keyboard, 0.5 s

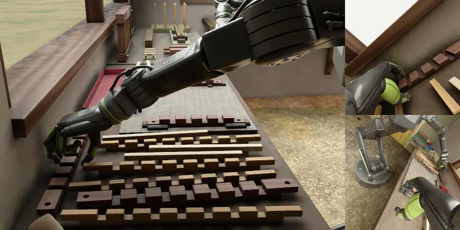R 213 295 1402, 0 100 0, 5 0 -100, 43, tips 15 18 124, 24 75 125, 7 76 125, -10 40 66, -21 39 59. L -216 367 699, -27 96 0, 96 27 4, 40, tips 15 -19 124, 24 -74 125, 6 -75 125, -10 -40 66, -22 -39 59. Base. Camera 378, 0 36 93, 100 1 0

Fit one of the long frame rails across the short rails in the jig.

L> d3 f1 l2 x1
